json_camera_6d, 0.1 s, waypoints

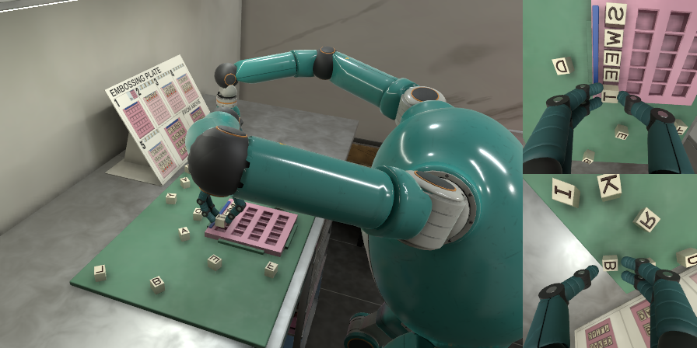R -112 -79 1268, -6 86 51, -80 27 -54, 32, tips 0 -25 145, 12 24 147, -12 24 146. L -94 98 950, -7 86 51, 95 21 -24, 19, tips 0 19 146, 12 -17 147, -12 -18 147. Base. Camera 635, 6 -86 -51
{"right": {"position": [-0.112, -0.079, 1.268], "rotation": [0.600, 0.442, -0.666, -0.797, 0.269, -0.540], "gripper": 0.032, "thumb": [0.000, -0.025, 0.145], "index": [0.012, 0.024, 0.147], "middle": [-0.012, 0.024, 0.146]}, "left": {"position": [-0.094, 0.098, 0.950], "rotation": [0.313, -0.468, 0.827, 0.948, 0.215, -0.237], "gripper": 0.019, "thumb": [0.000, 0.019, 0.146], "index": [0.012, -0.017, 0.147], "middle": [-0.012, -0.018, 0.147]}, "base": [0.000, 0.000, 0.000]}

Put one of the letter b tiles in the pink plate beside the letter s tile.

{"right": {"position": [-0.113, -0.071, 1.272], "rotation": [0.593, 0.439, -0.676, -0.803, 0.257, -0.537], "gripper": 0.033, "thumb": [0.000, -0.025, 0.145], "index": [0.012, 0.025, 0.147], "middle": [-0.012, 0.025, 0.146]}, "left": {"position": [-0.095, 0.108, 0.956], "rotation": [0.314, -0.463, 0.829, 0.947, 0.218, -0.237], "gripper": 0.004, "thumb": [0.000, 0.007, 0.141], "index": [0.012, -0.008, 0.144], "middle": [-0.012, -0.010, 0.144]}, "base": [0.000, 0.000, 0.000]}
